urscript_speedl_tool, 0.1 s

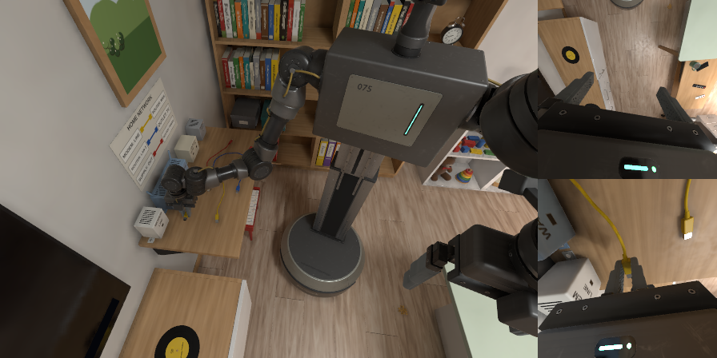R -342 903 523, -3 99 -12, 100 2 -7, 14. L 238 333 71, 0 100 0, 91 0 -42, 110. Base. Camera 969, 0 79 62, 100 0 0

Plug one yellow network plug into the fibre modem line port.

speedl(in_tool([-0.036, 0.052, -0.010, 0.09, 0.00, 1.19]), a=5) # right
rq_move(255) # right
speedl(in_tool([0.000, 0.000, 0.000, 0.00, 0.00, 0.00]), a=5) # left
rq_move(0) # left
set_base([0.000, 0.000, 0.00])
